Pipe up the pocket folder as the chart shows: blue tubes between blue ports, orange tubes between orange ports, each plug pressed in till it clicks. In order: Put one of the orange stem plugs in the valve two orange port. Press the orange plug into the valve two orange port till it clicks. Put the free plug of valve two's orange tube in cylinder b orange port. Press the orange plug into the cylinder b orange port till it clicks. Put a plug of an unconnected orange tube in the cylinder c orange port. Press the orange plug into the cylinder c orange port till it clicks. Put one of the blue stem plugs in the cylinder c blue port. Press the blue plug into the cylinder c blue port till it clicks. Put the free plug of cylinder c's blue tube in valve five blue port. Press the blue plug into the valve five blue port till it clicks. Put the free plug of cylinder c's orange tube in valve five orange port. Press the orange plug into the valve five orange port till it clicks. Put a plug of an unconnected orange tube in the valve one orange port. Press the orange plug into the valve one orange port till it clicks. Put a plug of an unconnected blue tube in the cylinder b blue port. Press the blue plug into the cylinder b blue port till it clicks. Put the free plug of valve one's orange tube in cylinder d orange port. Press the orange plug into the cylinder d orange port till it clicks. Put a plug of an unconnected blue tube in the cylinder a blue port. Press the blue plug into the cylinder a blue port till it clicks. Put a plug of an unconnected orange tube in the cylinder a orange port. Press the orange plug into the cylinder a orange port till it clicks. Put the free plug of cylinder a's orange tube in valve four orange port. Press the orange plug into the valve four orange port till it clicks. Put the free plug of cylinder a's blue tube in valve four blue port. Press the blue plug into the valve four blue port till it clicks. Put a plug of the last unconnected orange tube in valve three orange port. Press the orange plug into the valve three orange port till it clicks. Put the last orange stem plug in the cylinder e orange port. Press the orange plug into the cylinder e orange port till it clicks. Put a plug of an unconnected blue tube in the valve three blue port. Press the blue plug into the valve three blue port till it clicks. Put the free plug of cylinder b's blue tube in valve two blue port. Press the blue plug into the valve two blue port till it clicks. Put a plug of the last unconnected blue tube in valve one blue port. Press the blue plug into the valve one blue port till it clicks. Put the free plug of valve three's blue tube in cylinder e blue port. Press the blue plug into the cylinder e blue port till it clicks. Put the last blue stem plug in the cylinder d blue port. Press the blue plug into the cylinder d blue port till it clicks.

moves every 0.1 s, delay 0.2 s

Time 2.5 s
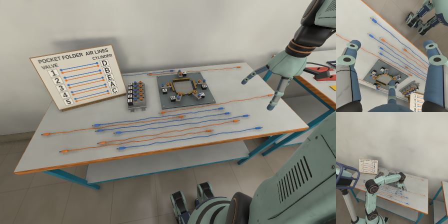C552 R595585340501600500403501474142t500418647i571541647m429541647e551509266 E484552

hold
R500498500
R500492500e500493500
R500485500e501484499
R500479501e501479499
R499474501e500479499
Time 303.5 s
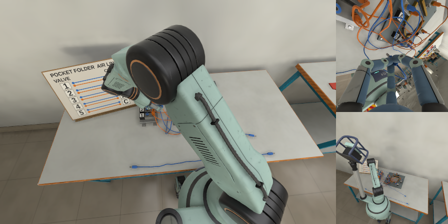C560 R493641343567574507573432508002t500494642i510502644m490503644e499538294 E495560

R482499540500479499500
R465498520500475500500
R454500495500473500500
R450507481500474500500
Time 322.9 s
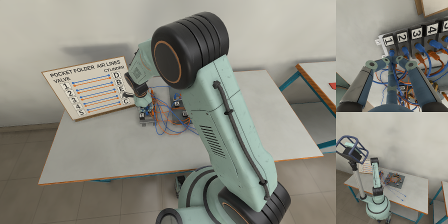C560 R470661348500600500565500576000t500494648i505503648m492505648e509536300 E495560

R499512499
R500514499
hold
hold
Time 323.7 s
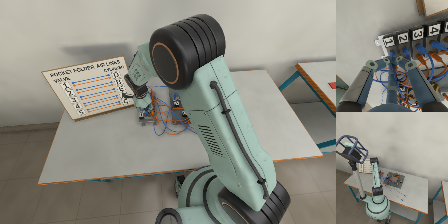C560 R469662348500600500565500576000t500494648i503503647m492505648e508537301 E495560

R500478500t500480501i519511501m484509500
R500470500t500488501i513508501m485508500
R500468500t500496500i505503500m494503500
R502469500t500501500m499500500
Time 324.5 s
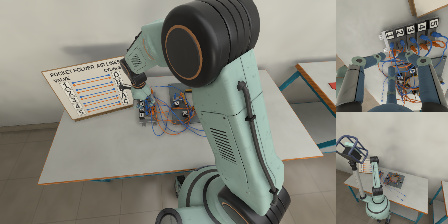C560 R472643347500600500564500577034t500476646i522513646m478513646e515527294 E495560

R560499490492484497500
R562501490491481496500
R561502490490479496500
R561502490489477496500
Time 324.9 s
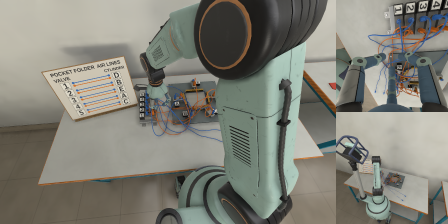C560 R493640343503600492550505586033t500476647i521512646m479512646e526521291 E495560

R562503489488475495500
R560503490488475495500
R560503490488474495500
R561504490488473495500
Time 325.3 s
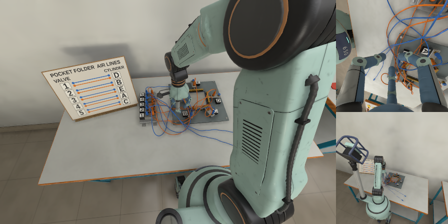C560 R520641337513597479519519596033t500476647i521512646m479512646e535519292 E495560

R561504490488472494500
R561504489487472494500
R560505489487472494500
R561508489487472495500
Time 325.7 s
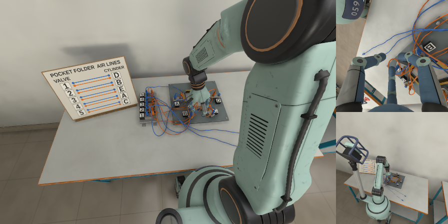C560 R547642332529591470482536591033t500476647i521512646m479512646e541519294 E495560

R559512490488474495500
R560517490489474495500
R557522490489475495500
R554527490490476495500
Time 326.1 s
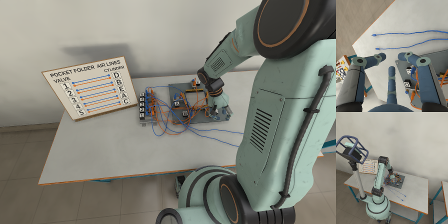C560 R574645326547583469451554569033t500476647i521512646m479512646e547521297 E495560

R553531491491478496500
R550534492492480496500
R548538491493482496500
R541539493494486497500
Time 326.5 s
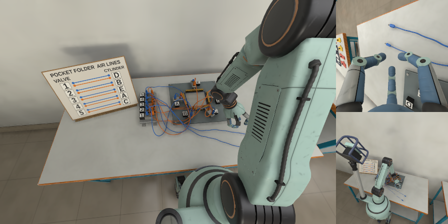C560 R599656321561575475435566539033t500476647i521512646m479512646e556527305 E495560

R531537494496491498500
R521533496499495499500
R510520498
R503507500
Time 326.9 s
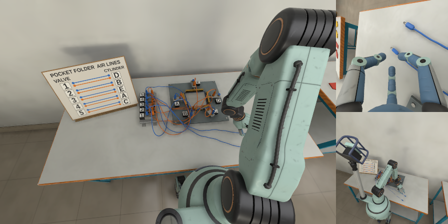C560 R617672317568571481432571518033t500476647i521512646m479512646e568542316 E495560

hold
hold
R506507498500499500500
R513513496
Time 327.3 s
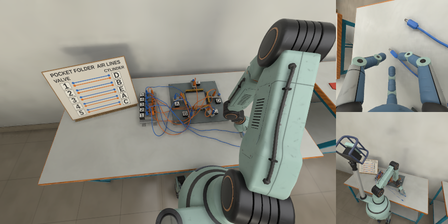C560 R620677317569570482432571517033t500476647i521512646m479512646e571546319 E495560

R514514496500499501500
R511511498t500506500i496498500m504498500
R507509499500499500500t500512500i490495500m510495500
R504507499
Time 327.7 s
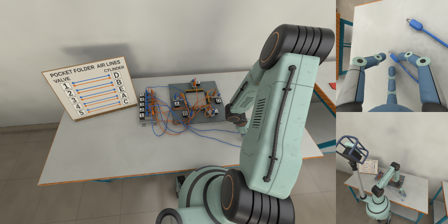C560 R624681315569571483431571517033t500476647i521512646m479512646e575550320 E495560

R502505500t500505500i494497500m506497500
R500503500t500503500i496498500m504498500
R500502500t500502499i497500499m502500499
Rt500507496i491497495m509497495
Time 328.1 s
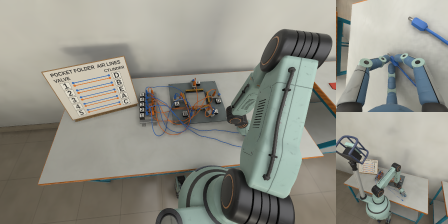C560 R626684315569571484431571516012t500487647i513506646m487506646e578553321 E495560

Rt500512494i484494491m515494491
Rt500513492i481492488m519492488
Rt500510495
Rm516495491
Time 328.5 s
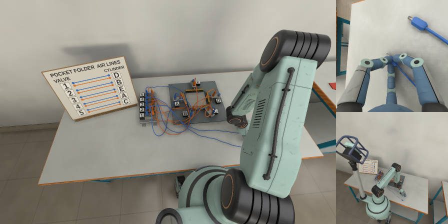C560 R626685315569571484431571516006t500492644i512504645m488504645e578553321 E495560

Rt500507496
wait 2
R498490500
R495477502500500501500
R487465504500499505500i483495490m517495490
R477459505501498511500
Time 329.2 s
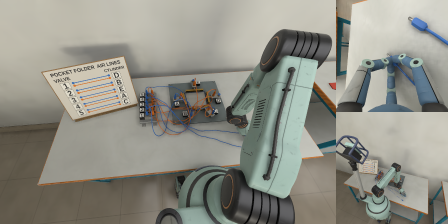C560 R626683315569571484431571516002t500494643i510503644m490503644e577552320 E495560

R468460505501498517500
R462464506501497521500
R461469507501497522500
R463475507501497522500
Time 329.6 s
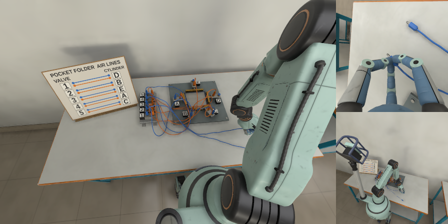C560 R616667317558580486421559515002t500494643i510503644m490503644e570532307 E495560

R466479507501497521500
R468481507501497521500
R467482508501497523500i483496490
R464481510501496525500
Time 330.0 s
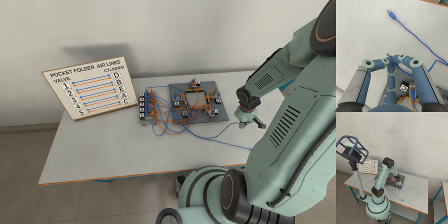C560 R599655321531595491406532512002t500494643i510503644m490503644e565518290 E495560

R459481512502496528500m517495490
R454481515502496531500t500506497i482496490
R452482519502495531500
R450484521503495531500
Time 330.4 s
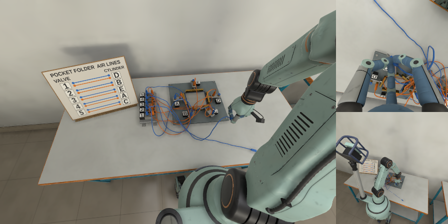C560 R582647325496600494400496507002t500495643i510503644m490503644e564513283 E495560

R451488522502496529500m518495490
R450490523502496528500
R450491524502497524500
R450492525502498521500t500507496m518496490
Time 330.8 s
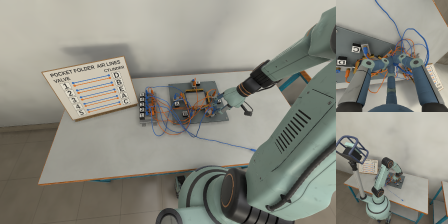C560 R560640334455589496411454499002t500495643i510503644m490503644e566516287 E495560

R451492528501499514500
R454493531500502507500
R456495536500505504500m517495490
R460496541500507502500
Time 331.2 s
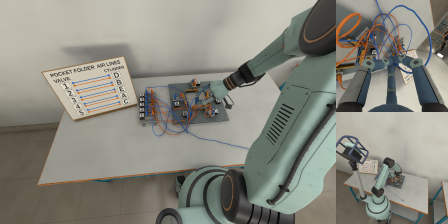C560 R538636346432573496427432494001t500495643i510503644m490504644e564521296 E495560

R466498545500507501500
R472500548501506501500
R482501553501506501500
R494503555500505501500
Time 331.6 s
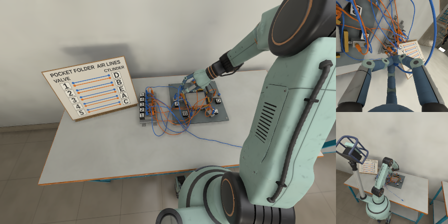C560 R521634363430571501429430500001t500495643i510503644m490504644e557526303 E495560

R510506553500505500500
R524507550500505500500
R535508544500506501500
R541509539501507501500
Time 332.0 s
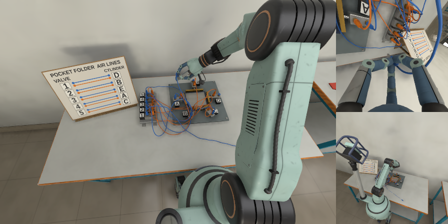C560 R519635387430571506429430505001t500496643i510503644m490504644e556537314 E495560

R544510536501506500500
R544513534500506500500
R541521532500505500500
R535530527501504500500
